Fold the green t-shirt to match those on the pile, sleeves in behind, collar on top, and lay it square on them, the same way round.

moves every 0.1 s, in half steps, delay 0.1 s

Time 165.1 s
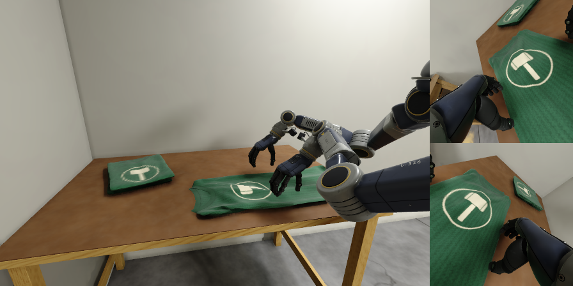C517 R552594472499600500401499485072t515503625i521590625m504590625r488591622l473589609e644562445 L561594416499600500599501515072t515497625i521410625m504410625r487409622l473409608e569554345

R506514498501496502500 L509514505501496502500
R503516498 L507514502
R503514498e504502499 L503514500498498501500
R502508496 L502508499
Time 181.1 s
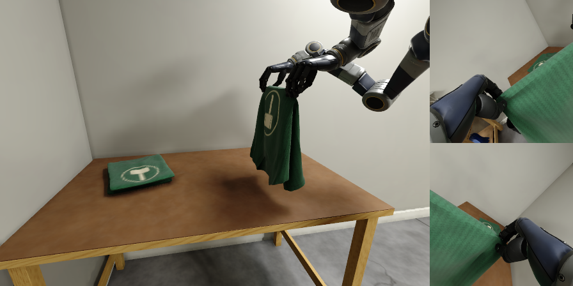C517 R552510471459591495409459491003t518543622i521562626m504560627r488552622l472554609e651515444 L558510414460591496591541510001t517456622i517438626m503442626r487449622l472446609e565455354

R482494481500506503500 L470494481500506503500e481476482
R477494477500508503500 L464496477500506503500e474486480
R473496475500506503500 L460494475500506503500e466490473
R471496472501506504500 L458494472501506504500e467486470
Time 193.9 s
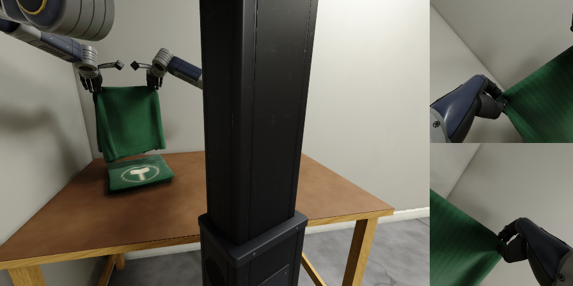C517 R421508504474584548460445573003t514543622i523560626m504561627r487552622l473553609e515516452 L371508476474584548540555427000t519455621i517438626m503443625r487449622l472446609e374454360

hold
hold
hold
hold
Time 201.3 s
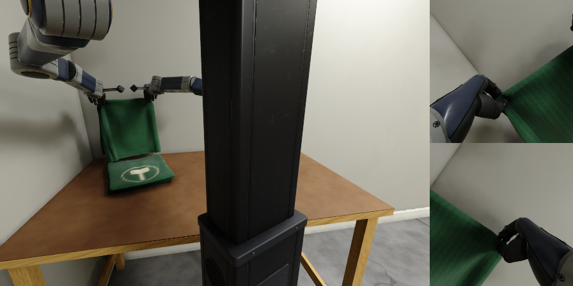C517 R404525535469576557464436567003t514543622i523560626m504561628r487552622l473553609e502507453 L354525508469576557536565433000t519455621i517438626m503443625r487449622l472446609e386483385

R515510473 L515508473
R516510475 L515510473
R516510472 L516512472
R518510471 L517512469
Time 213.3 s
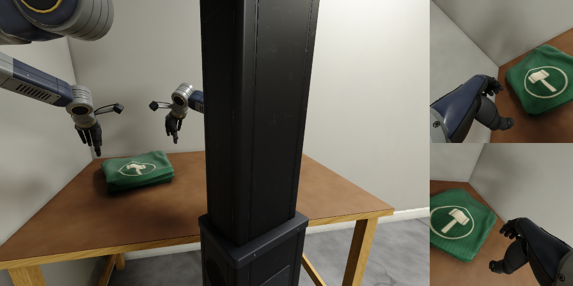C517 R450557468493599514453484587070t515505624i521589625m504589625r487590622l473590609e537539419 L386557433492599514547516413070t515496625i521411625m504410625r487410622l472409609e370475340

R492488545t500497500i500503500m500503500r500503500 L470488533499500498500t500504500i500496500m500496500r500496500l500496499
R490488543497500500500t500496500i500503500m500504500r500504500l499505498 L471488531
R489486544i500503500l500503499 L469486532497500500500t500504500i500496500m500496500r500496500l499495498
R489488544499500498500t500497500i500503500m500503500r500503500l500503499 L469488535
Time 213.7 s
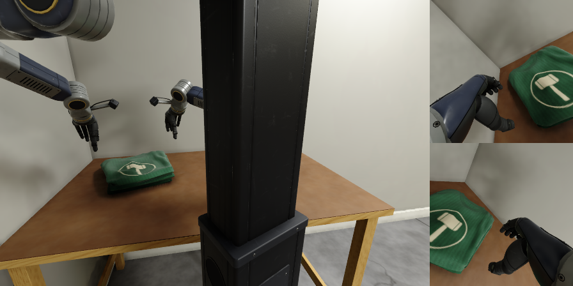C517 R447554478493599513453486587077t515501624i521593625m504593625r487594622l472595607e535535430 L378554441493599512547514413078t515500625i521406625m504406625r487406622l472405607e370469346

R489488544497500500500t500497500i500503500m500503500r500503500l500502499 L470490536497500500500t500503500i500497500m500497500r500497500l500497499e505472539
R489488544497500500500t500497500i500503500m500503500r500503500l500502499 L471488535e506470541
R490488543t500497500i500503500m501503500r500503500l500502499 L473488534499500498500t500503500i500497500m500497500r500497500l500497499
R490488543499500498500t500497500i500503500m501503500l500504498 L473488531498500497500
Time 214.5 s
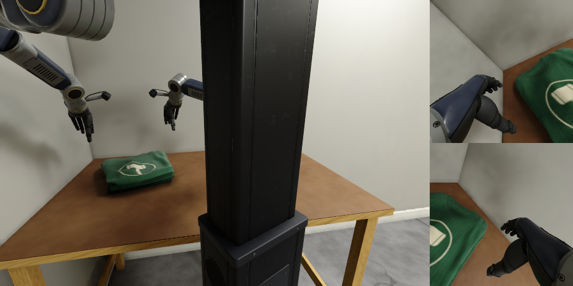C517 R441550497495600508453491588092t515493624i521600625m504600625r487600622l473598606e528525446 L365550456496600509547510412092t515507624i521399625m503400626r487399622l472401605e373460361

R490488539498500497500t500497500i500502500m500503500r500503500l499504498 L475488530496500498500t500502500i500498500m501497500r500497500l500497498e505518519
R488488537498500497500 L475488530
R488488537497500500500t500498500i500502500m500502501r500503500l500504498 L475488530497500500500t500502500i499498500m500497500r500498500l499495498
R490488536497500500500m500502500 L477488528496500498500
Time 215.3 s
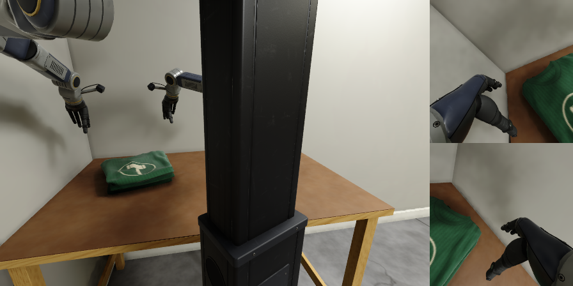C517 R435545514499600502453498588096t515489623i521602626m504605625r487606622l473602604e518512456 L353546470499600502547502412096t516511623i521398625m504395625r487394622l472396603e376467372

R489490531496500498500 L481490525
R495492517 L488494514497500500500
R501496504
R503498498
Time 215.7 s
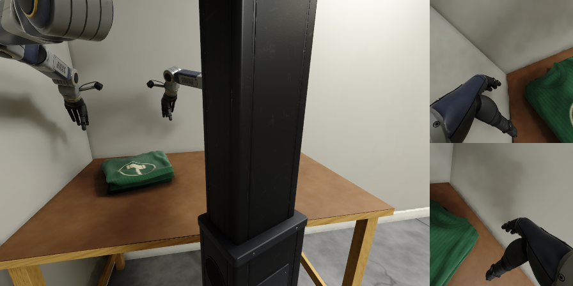C517 R433544518500600500453500588096t515488623i521605624m504606625r487607622l472604602e515508458 L350545474500600500547499412096t515512623i521394624m504394625r487393622l472395602e379470376

hold
hold
hold
L503498498
R502500499
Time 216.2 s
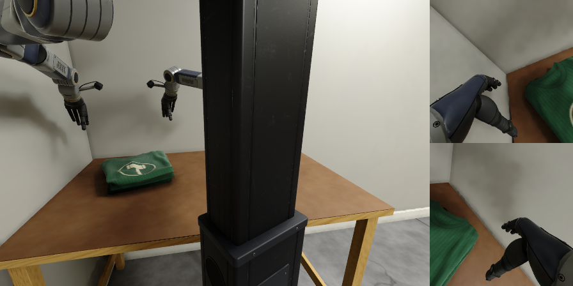C517 R433544518500600500453500588096t515488623i521605624m504606625r487607622l472604602e515508458 L350544473500600500548500412096t516512623i521394624m504394625r487393622l472395602e379470376

hold
hold
hold
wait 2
R502502499 L503500498
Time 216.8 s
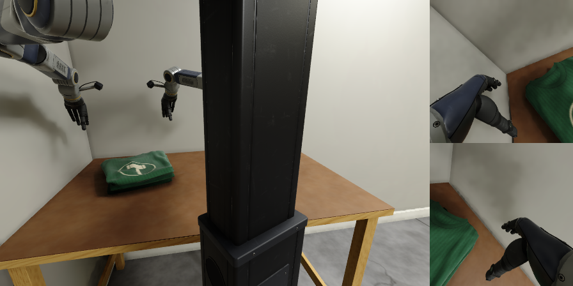C517 R433544518500600500453500588096t515488623i521605624m504606625r487607622l472604602e515508458 L350544473500600500548500412096t516512623i521394624m504394625r487393622l472395602e379470376

R502510499e496506501 L503508498e503508508
R503520498e497518502 L503520498e503520508
R503532498e498530501 L503530498e504536505
R502540499e497538500 L503540498e504546505
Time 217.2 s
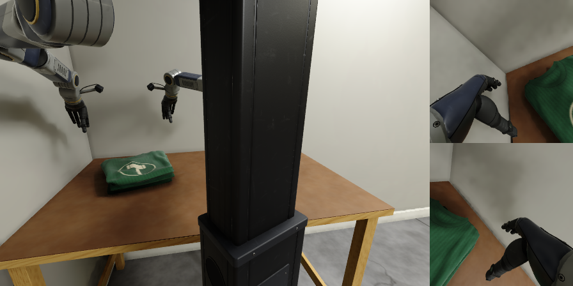C517 R433549518500600500453500588096t515488623i521605624m504606625r487607622l472604602e515513458 L351549473500600500547500412096t516511623i521394624m504394625r487393622l472395602e379474376

R502550499e496544498 L503550498e504554505
R502552499e496546498 L503552498e504556505
R503546498e496542498 L502544499e504550505
R503540498e497538500 L500540497e504546505
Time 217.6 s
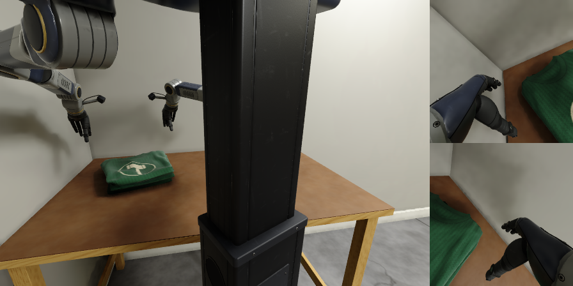C517 R433560518500600500453500588096t515488623i521605624m504606625r487607622l472604602e515523458 L350560473500600500548500412096t515512623i521394624m504394625r487393622l472395602e379484376

R503538498e496538501 L503538498e504546505
R503540498e496538501 L503540498e502546503
R502536499e496536501 L503536498e502544503
R502536499e496536501 L503536498e502542503
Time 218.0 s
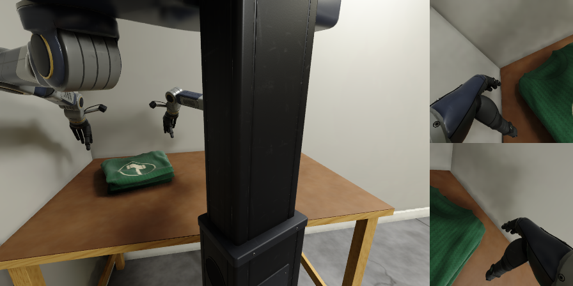C517 R433569518500600500453500588096t515488623i521605624m504606625r487607622l472604602e515532458 L351569473500600500547500412096t515512623i521394624m504394625r487393622l472395602e379493376

R502538499e496538501 L503536498e502544503
R503540498e496540501 L503538498e502546503
R503542498e497540500 L502540499e504548505
R502540499e497538500 L502538499e504546505
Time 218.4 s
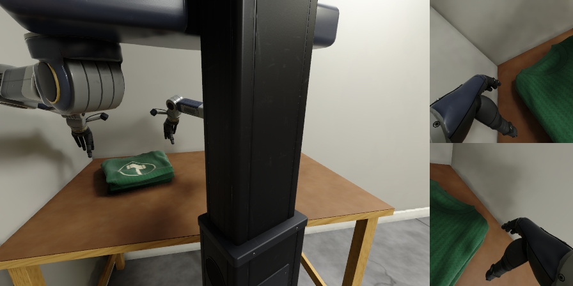C517 R433578518500600500453500588096t515488623i521605624m504606625r487607622l472604602e515541458 L350578473500600500548500412096t515512623i521394624m504394625r487393622l472395602e379503376

R502538499e496538501 L503538498e502544503
R500534497e497538502 L503536498e502542503
R502526496e497534502 L502528496e501538502
R503516498e497520502 L503514498e501526502
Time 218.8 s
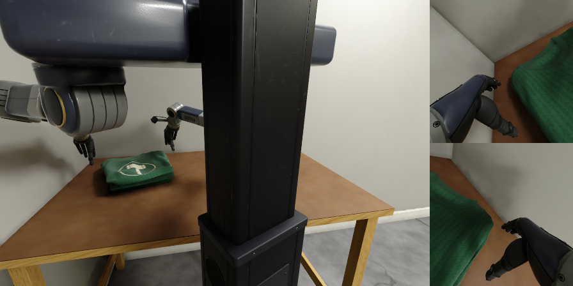C517 R433586518500600500453500588096t515488623i521605624m504606625r487607622l472604602e515550458 L351586473500600500548500412096t515512623i521394624m504394625r487393622l472395602e379511376

hold
hold
L503500498
R502500499
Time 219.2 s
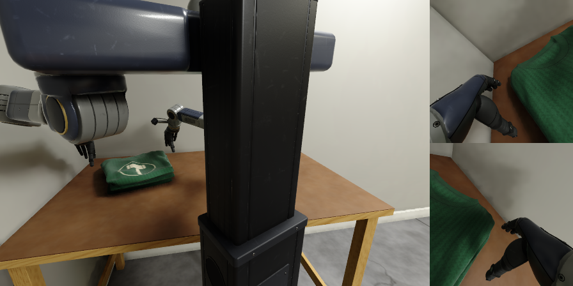C517 R433587518500600500453500588096t515488623i521605624m504606625r487607622l472604602e515550458 L351587473500600500548500412096t515512623i521394624m504394625r487393622l472395602e379512376

L502500499
hold
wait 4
R502516499 L503516498
R502534499 L503534498
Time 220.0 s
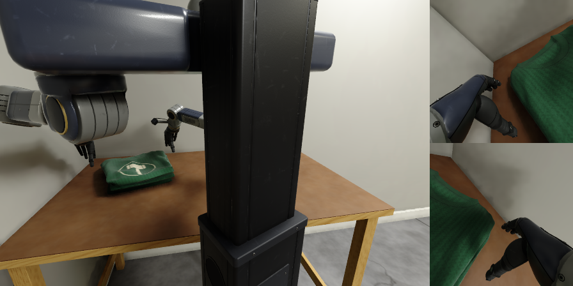C517 R433587518500600500453500588096t515488623i521605624m504606625r487607622l472604602e515551458 L350587473500600500548500412096t515512623i521394624m504394625r487393622l472395602e379513376

R502540499 L502540499
R502536499 L500534500
R502532499 L503530498
R502528499 L503526498
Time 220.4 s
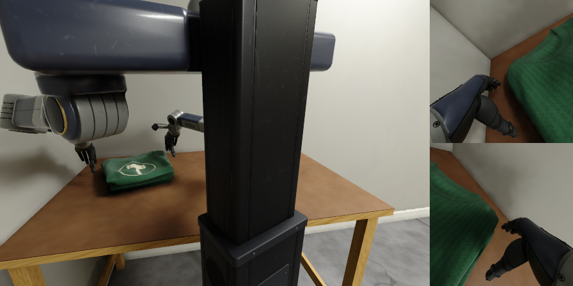C517 R433596518500600500453500588096t515488623i521605624m504606625r487607622l472604602e515553456 L350596473500600500548500412096t515512623i521394624m504394625r487393622l472395602e380519378

R502522499 L502522499
R503518498 L503518500
R500516497 L504514499
R500514497 L507512499
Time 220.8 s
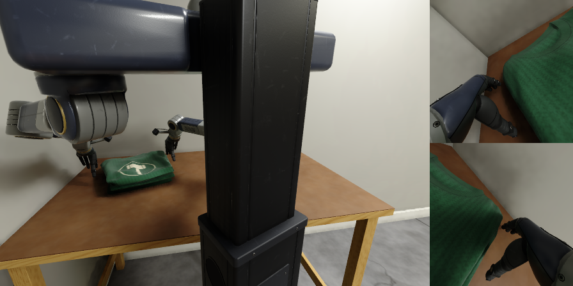C517 R433601518500600500453500588096t515488623i521605624m504606625r487607622l472604602e514555455 L350601474500600500548500412096t515512623i521394624m504394625r487393622l472395602e381522379

R499510496 L511510501
R496508495 L512508503e510500515
R493506495 L510506503e509502511
R495502494 L510502503
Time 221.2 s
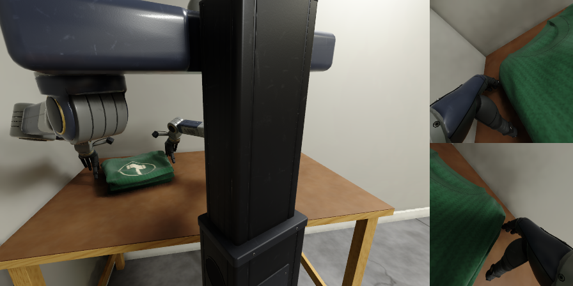C517 R432603518500600500453500588096t515488623i521605624m504606625r487607622l472604602e513555454 L352603474500600500547500412096t515512623i521394624m504394625r487393622l472395602e382522380

R496500495 L514500502
R496498495 L512496503
R495494494 L511494501
R495494494 L511494501
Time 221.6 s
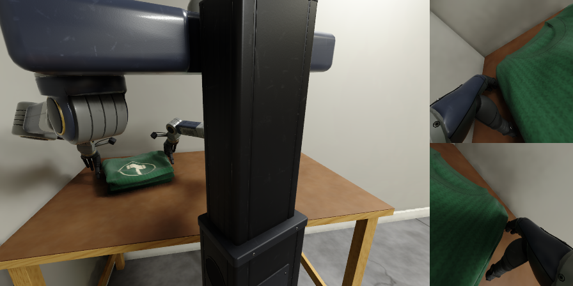C517 R431604517500600500453500588096t515488623i521605624m504606625r487607622l472604602e512555454 L354603476500600500548500412096t515512623i521394624m504394625r487393622l472395602e383522381

R493494495 L511492501
R493492495 L512492503
R495490494 L512492503
R495492494 L511492501
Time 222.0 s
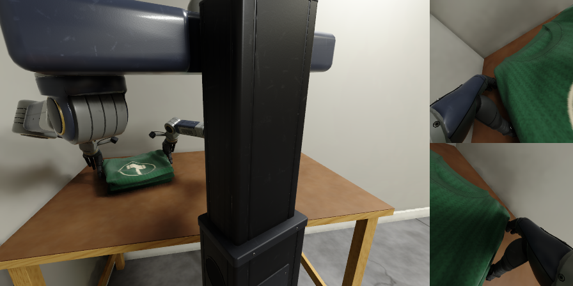C517 R429602516500600500453500588096t515488623i521605624m504606625r487607622l472604602e511554454 L356602477500600500547500412096t515512623i521394624m504394625r487393622l472395602e383521382

R495492494 L510490503
R495490494 L510490503
R493490495i501501500 L511490501
R493490495 L510490500
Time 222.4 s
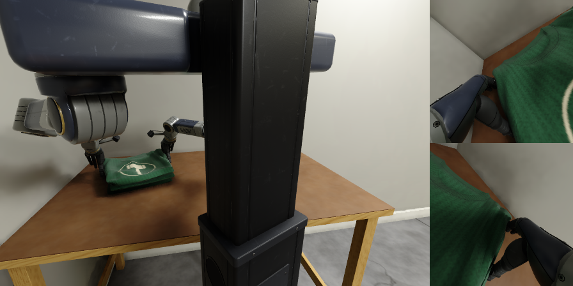C517 R428601515500600500453500588096t515488623i521605624m504606625r487607622l472604602e510553454 L358601478500600500547500412096t515512623i521394624m504394625r487393622l472395602e383519382

R495492494 L508490501
R495492494 L508490501
R496492495 L510492503
R496494495 L508494501
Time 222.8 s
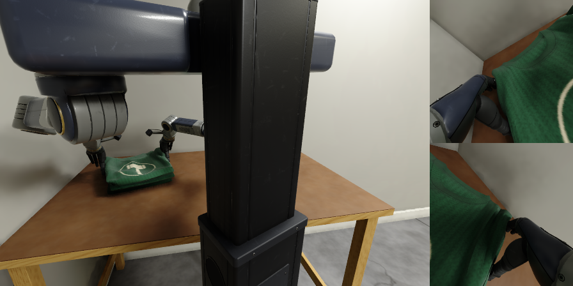C517 R426599515500600500453500588096t515488623i521606624m504606625r487607622l472604602e509553455 L359599478500600500548500412096t515512623i521394624m504394625r487393622l472395602e383518382

R495496494 L508496501
R496496495 L508496501
R496498495 L508496501
R496498495 L507496499
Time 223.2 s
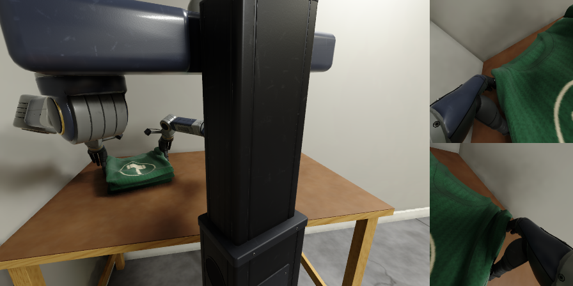C517 R425598514500600500453500588096t515488623i521606624m504606625r487607622l472604602e508552454 L360598479500600500548500412096t515512623i521394624m504394625r487393622l472395602e383518383

hold
hold
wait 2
Ri501499500
hold
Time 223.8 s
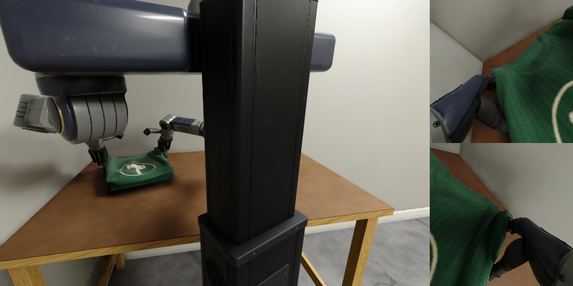C517 R424598514500600500453500588096t515488623i521606624m504606625r487607622l472604602e508552454 L361598479500600500548500412096t515512623i521394624m504394625r487393622l472395602e383518383

hold
R507500499 L498498497
R511500504 L492498493
R514498505i500499500 L491498492
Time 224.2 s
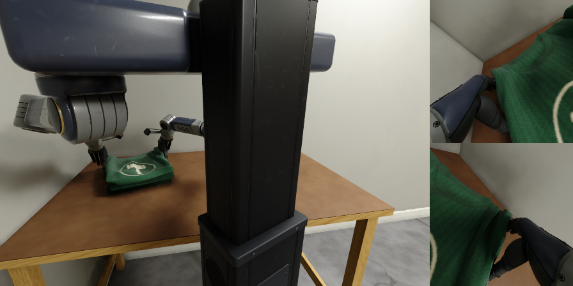C517 R425598514500600500453500588096t515488623i522606624m504606625r487607622l472604602e508553455 L360598479500600500548500412096t515512623i521394624m504394625r487393622l472395602e383518383

R515498506i499498500 L491498492
R514498505i499499501 L490496490
R512498503 L490496490e500498497
R512496503i500501500 L490496490
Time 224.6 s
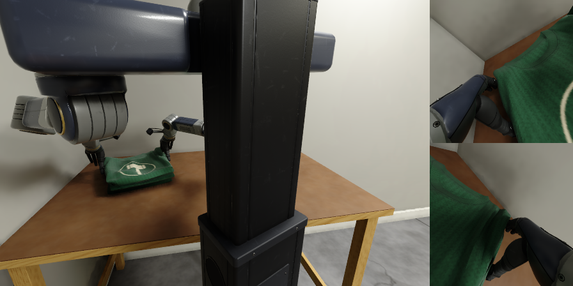C517 R428598516500600500453500588096t515488623i521605624m504606625r487607622l472604602e510553455 L357598477500600500548500412096t515512623i521394624m504394625r487393622l472395602e382518381

R515494503 L490494490
R517492505 L490492490
R515490503 L489488489
R514484502e509492508 L490482487
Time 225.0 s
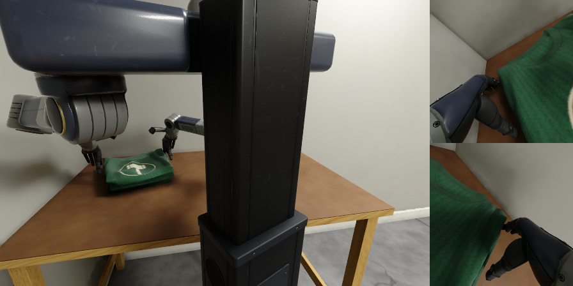C517 R430597517500600500453500588096t515488623i521603625m504606625r487607622l472604602e512554455 L354597476500600500548500412096t515512623i521394624m504394625r487393622l472395602e381517380

R514478502 L493478488
R511474501 L497476490
R509474498 L498472491
R508470497 L499468493
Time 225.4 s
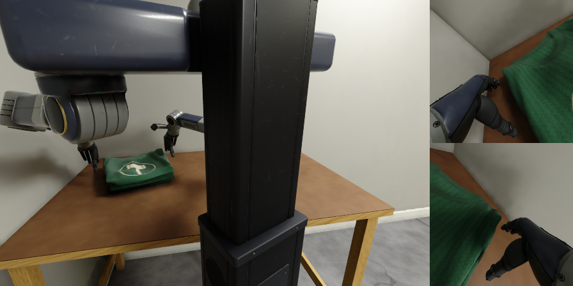C517 R433592517500600500453500588096t515488623i521603625m504606625r487607622l472604602e515552457 L353592474500600500548500412096t515512623i521394624m504394625r487393622l472395602e379514377

R508464497 L501466492
R506460495 L504460492
R505460493e498492504 L504460492e496474495
R503476495e498490507 L503474495
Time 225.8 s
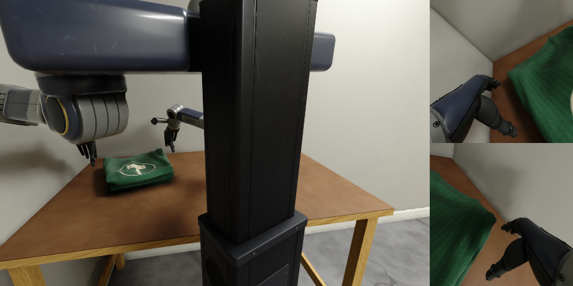C517 R434584516500600500453500588096t515488623i521603625m504606625r487607622l472604602e515551458 L353584472500600500548500412096t515512623i521394624m504394625r487393622l472395602e378509375

R503492498
hold
hold
R502498499
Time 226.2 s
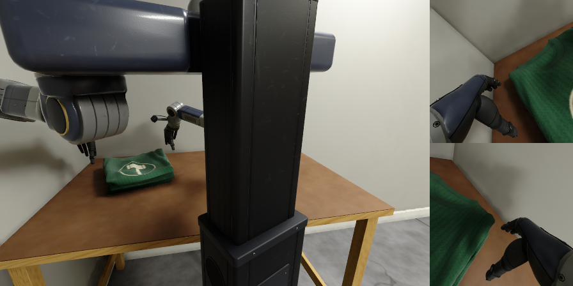C517 R434583516500600500453500588096t515488623i521603625m504606625r487607622l472604602e515550458 L353583472500600500548500412096t515512623i521394624m504394625r487393622l472395602e378508375

hold
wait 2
R500510500i500501500r501497500l500498501 L501510502t500498501i500502501m500502500r501502500l500502501
R498522501t500506502i500498501m500498501r501495500l500497502 L501520504t500496501i500504501m500504500r501504500l500503502
R500528503t500503501i500499500m500497500r500497500l500498501 L502526503t500493502i500505502m500501500r500504500
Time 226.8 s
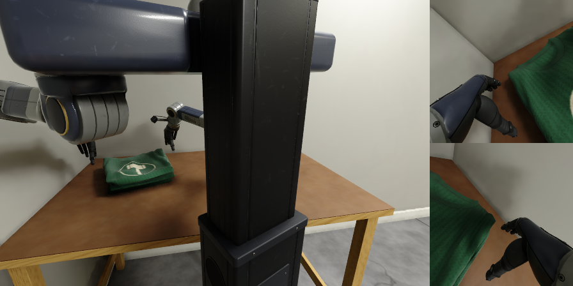C517 R433586517500600500453500588096t515489623i521603625m504606626r488604622l472603603e515551458 L353586473500600500548500412096t515510624i521397625m504396625r488396622l472397603e378510376

R500526503t500506502i500498501m500498500r500496500l500497502 L502526503t500486503i500506502m500501501r500505500l500503502
R498526501t500515503i500493502m500495500 L502526503t500497500i500501499m500504500
R498524501t500504500i500500499m500496500r500496500l500497501 L500524503t500499499r500505500l500503502
R500526503t500501499i500500499m500496500r500496500l500498501 L500524503i500501499r500503500
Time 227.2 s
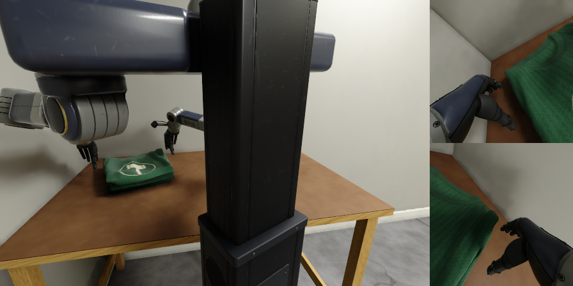C517 R433592518500600500453500588082t515501626i521596627m504601626r488600622l472599605e514552457 L352592474500600500548500412087t515504625i521402626m504400626r488401622l472400605e380515377

R498526504i500501498m500496499r500496500 L501524504i500503500m500504500r500504500l500504502
R498526504t500500499i500498499m500496500r500496500l500498501 L502526503i500504500m500505500l500502501
R498524501t500504500i500496500m500495500r500496500 L501524504t500499499i500504500m500505500r500505500l500503501
R498526501t500502500i500499500m500499500r500496500l500496502 L501524504t500496500i500503500m500505500r500503500
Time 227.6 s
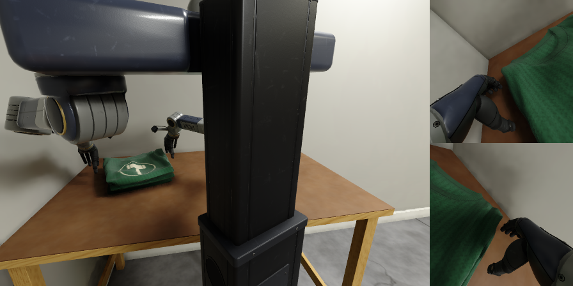C517 R432598519500600500453500588081t515499624i521595625m504596625r488595622l472596606e513553456 L352598475500600500548500412082t515503624i521406626m504405625r488405622l472405607e381520380

R500524503t500511501i500494501m500496500 L502522503t500493501i500502500m500501500
R500514500t500502500i500497500l500501500 L503514500t500483501i500508501m500504500
Rt500509500i500495500l500499500 Lt500497500i500501500m500501500
Rt500496499i500501499 Lt500490500i500506500m500504500
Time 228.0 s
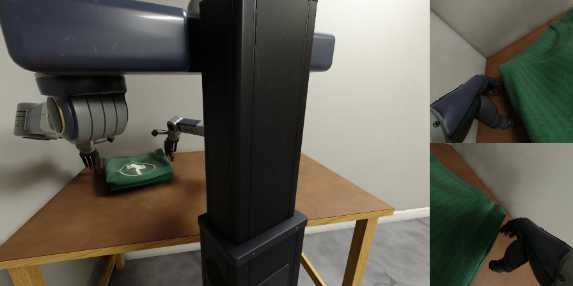C517 R432601519500600500453500588071t515505625i521590626m504592625r488592622l472594607e512554455 L352601476500600500547500412065t515490625i520412626m504408625r488407622l472406607e383522381

Lt500508499i501497499m500499500l501501501
Ri500502500 Lm500499500
Rt500498500 Lm500499500
R502496499 Li500498500l500499500
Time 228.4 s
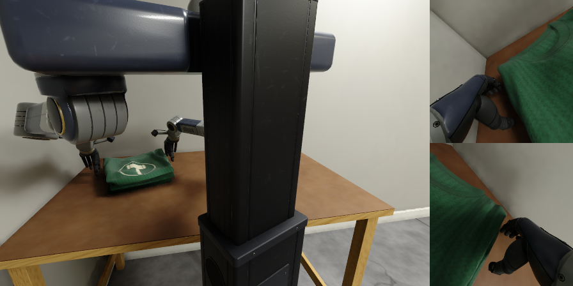C517 R432601519500600500453500588075t515502624i521592625m504592625r488592622l473590609e512554455 L352601476500600500548500412073t515497625i521409625m504408625r488407622l473407608e383522381

hold
hold
hold
R498500497 L507500499
R492500493 L512500503
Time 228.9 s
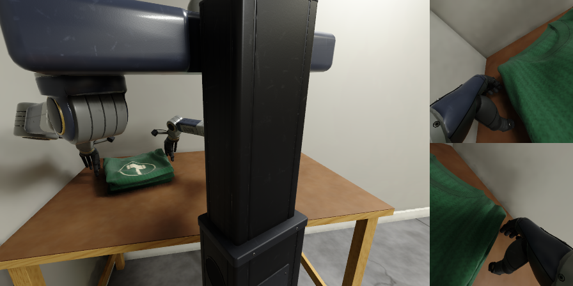C517 R431601519500600500453500588075t515502624i521592625m504592625r488592622l473590609e512554455 L352601476500600500548500412075t515498624i521408625m504408625r488407622l473407608e383522381

R491500492 L515500503e507498512
R492500493 L512500503e509496511
R492500493 L512498503
R492498493 L515498503
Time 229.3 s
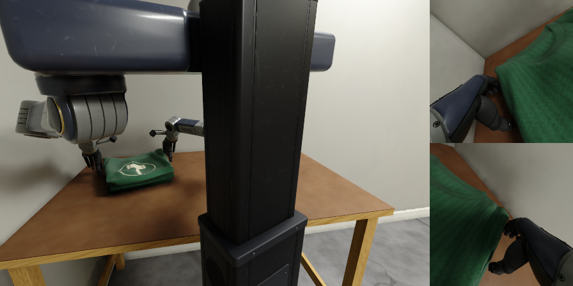C517 R429601518500600500453500588075t515502624i521592625m504592625r488592622l473590609e510553455 L354602477500600500548500412075t515498624i521408625m504408625r488407622l473407608e384521383

R494496492 L515496503
R494494492 L512492503
R492492493 L511490501
R493490495 L512490503
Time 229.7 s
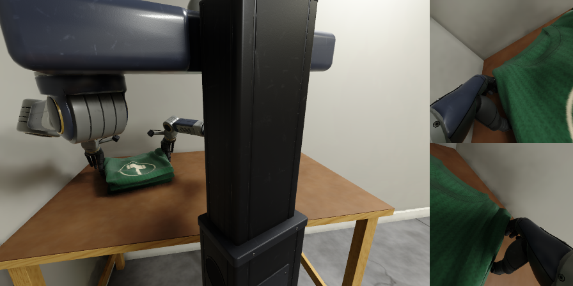C517 R427601517500600500453500588075t515502624i521592625m504592625r488592622l473590609e509552455 L357601479500600500548500412075t515498624i521408625m504408625r488407622l473407608e384520383

R495490494 L511490504
R495490494 L512490503
R493492495 L511492501
R493496495 L511496501
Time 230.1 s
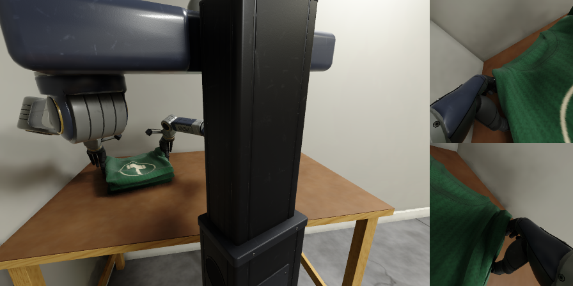C517 R425599516500600500453500588075t515502624i521592625m504592625r488592622l473590609e508552455 L359599480500600500547500412075t515498624i521408625m504408625r488407622l473407608e384519384

R495498494 L512496503
R495496494 L512496503
R494496492i501500500 L515496503
R493498491 L515498503
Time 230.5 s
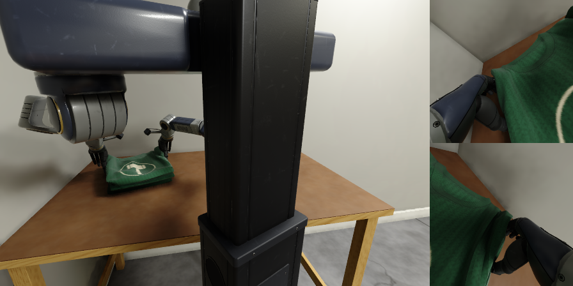C517 R424599515500600500453500588075t515502624i519592625m504592625r488592622l473590609e507551455 L360599481500600500548500412074t515498624i519408625m504408625r488407622l473407608e385518385

R491498492i502500500 L517498505
L517498505
R494500492
Ri502500500 L512500503i503501501
